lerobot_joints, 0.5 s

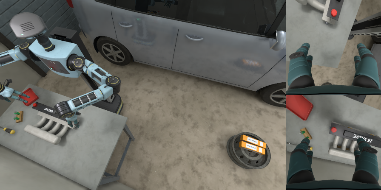R joints 92 48 -74 115 -81 106 142, 410 -162 1113, -1 0 -100, -28 96 0, 112, tips 19 -66 131, 19 66 131, -19 66 131, -19 -66 131. L joints 67 78 -49 112 -70 106 -125, 384 314 1106, -12 -26 -96, -94 -27 19, 112, tips 19 66 131, 19 -66 131, -19 -66 131, -19 66 131. Torso joints 744. Base. Camera 511 877 1950, -42 -21 -88, -34 94 -6
{"right_j1.pos": 92.1, "right_j2.pos": 48.4, "right_j3.pos": -73.7, "right_j4.pos": 114.9, "right_j5.pos": -80.8, "right_j6.pos": 105.7, "right_j7.pos": 141.9, "right_grip.pos": 100, "right_thumb_x.pos": 18.6, "right_thumb_y.pos": -66.0, "right_thumb_z.pos": 131.1, "right_index_x.pos": 18.6, "right_index_y.pos": 65.9, "right_index_z.pos": 131.1, "right_middle_x.pos": -18.6, "right_middle_y.pos": 65.9, "right_middle_z.pos": 131.1, "right_ring_x.pos": -18.6, "right_ring_y.pos": -65.9, "right_ring_z.pos": 131.1, "left_j1.pos": 67.3, "left_j2.pos": 78.2, "left_j3.pos": -49.4, "left_j4.pos": 111.9, "left_j5.pos": -70.5, "left_j6.pos": 105.5, "left_j7.pos": -125.3, "left_grip.pos": 100, "left_thumb_x.pos": 18.6, "left_thumb_y.pos": 66.1, "left_thumb_z.pos": 131.1, "left_index_x.pos": 18.6, "left_index_y.pos": -66.1, "left_index_z.pos": 131.0, "left_middle_x.pos": -18.6, "left_middle_y.pos": -66.1, "left_middle_z.pos": 131.0, "left_ring_x.pos": -18.6, "left_ring_y.pos": 66.1, "left_ring_z.pos": 131.0, "t1.pos": 744.4, "forward.pos": 0.0, "left.pos": 0.0, "turn_left.pos": 0.0}

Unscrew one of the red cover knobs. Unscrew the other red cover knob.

{"right_j1.pos": 92.2, "right_j2.pos": 48.3, "right_j3.pos": -73.5, "right_j4.pos": 114.9, "right_j5.pos": -80.6, "right_j6.pos": 105.9, "right_j7.pos": 142.0, "right_grip.pos": 100, "right_thumb_x.pos": 18.6, "right_thumb_y.pos": -65.8, "right_thumb_z.pos": 131.2, "right_index_x.pos": 18.6, "right_index_y.pos": 65.7, "right_index_z.pos": 131.2, "right_middle_x.pos": -18.6, "right_middle_y.pos": 65.7, "right_middle_z.pos": 131.2, "right_ring_x.pos": -18.6, "right_ring_y.pos": -65.7, "right_ring_z.pos": 131.2, "left_j1.pos": 86.7, "left_j2.pos": 52.9, "left_j3.pos": -67.5, "left_j4.pos": 116.3, "left_j5.pos": -81.4, "left_j6.pos": 107.8, "left_j7.pos": -141.0, "left_grip.pos": 100, "left_thumb_x.pos": 18.6, "left_thumb_y.pos": 66.1, "left_thumb_z.pos": 131.1, "left_index_x.pos": 18.6, "left_index_y.pos": -66.1, "left_index_z.pos": 131.0, "left_middle_x.pos": -18.6, "left_middle_y.pos": -66.1, "left_middle_z.pos": 131.0, "left_ring_x.pos": -18.6, "left_ring_y.pos": 66.1, "left_ring_z.pos": 131.0, "t1.pos": 743.7, "forward.pos": -0.1, "left.pos": 0.0, "turn_left.pos": 0.0}
